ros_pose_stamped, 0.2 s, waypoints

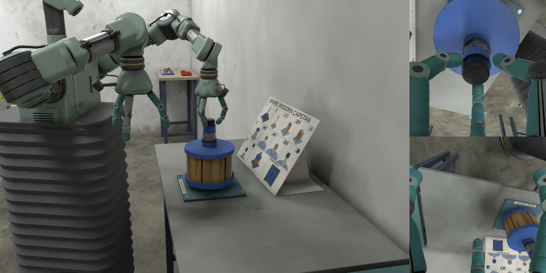R 383 -320 327, 0 0 -100, 0 100 0, 142, tips 0 -82 147, 71 41 147, -71 41 147. L 536 27 253, 0 1 -100, -33 -94 0, 46, tips 0 31 146, 27 -16 146, -27 -15 146. Base. Camera 678 -1242 599, -12 95 -30, 99 12 0
right_pose: {position: {x: 0.3832, y: -0.3201, z: 0.3270}, orientation: {x: -0.001, y: -1.000, z: -0.001, w: 0.001}}
right_gripper: {position: 0.1421}
right_thumb: {thumb_x: 0.0000, thumb_y: -0.0818, thumb_z: 0.1467}
right_index: {index_x: 0.0707, index_y: 0.0408, index_z: 0.1467}
right_middle: {middle_x: -0.0707, middle_y: 0.0408, middle_z: 0.1467}
left_pose: {position: {x: 0.5360, y: 0.0273, z: 0.2531}, orientation: {x: -0.986, y: 0.167, z: 0.000, w: 0.003}}
left_gripper: {position: 0.0457}
left_thumb: {thumb_x: 0.0000, thumb_y: 0.0307, thumb_z: 0.1461}
left_index: {index_x: 0.0269, index_y: -0.0156, index_z: 0.1464}
left_middle: {middle_x: -0.0268, middle_y: -0.0150, middle_z: 0.1463}
base: {forward: 0.0000, left: 0.0000, turn_left: 0.000}

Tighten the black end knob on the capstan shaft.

right_pose: {position: {x: 0.3837, y: -0.3195, z: 0.3271}, orientation: {x: -0.001, y: -1.000, z: -0.001, w: 0.001}}
left_pose: {position: {x: 0.5356, y: 0.0276, z: 0.2528}, orientation: {x: -0.986, y: 0.166, z: 0.000, w: 0.003}}
left_gripper: {position: 0.0458}
left_thumb: {thumb_x: 0.0000, thumb_y: 0.0308, thumb_z: 0.1460}
left_index: {index_x: 0.0276, index_y: -0.0161, index_z: 0.1461}
left_middle: {middle_x: -0.0268, middle_y: -0.0151, middle_z: 0.1462}
base: {forward: 0.0000, left: 0.0002, turn_left: 0.000}
